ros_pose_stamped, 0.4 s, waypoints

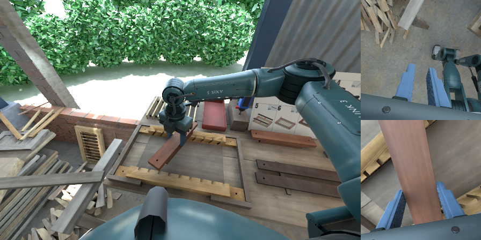R 434 -45 92, -1 0 -100, -69 -73 1, 50. L 260 386 204, 0 0 -100, 0 -100 0, 20. Base. Head -9 43. Camera 111 -13 496, 72 -11 -68, -15 -99 0
right_pose: {position: {x: 0.4342, y: -0.0454, z: 0.0921}, orientation: {x: 0.929, y: -0.370, z: -0.005, w: 0.002}}
right_gripper: {position: 0.0496}
left_pose: {position: {x: 0.2601, y: 0.3855, z: 0.2040}, orientation: {x: 1.000, y: 0.000, z: -0.002, w: 0.001}}
left_gripper: {position: 0.0201}
base: {forward: 0.0000, left: 0.0000, turn_left: 0.000}
head: {pan: -0.152, tilt: 0.751}

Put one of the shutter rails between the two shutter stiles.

right_pose: {position: {x: 0.4659, y: 0.0987, z: 0.0851}, orientation: {x: 0.978, y: -0.210, z: -0.003, w: 0.001}}
right_gripper: {position: 0.0397}
left_pose: {position: {x: 0.2599, y: 0.3855, z: 0.2037}, orientation: {x: 1.000, y: 0.000, z: -0.002, w: 0.002}}
base: {forward: 0.0002, left: 0.0000, turn_left: 0.000}
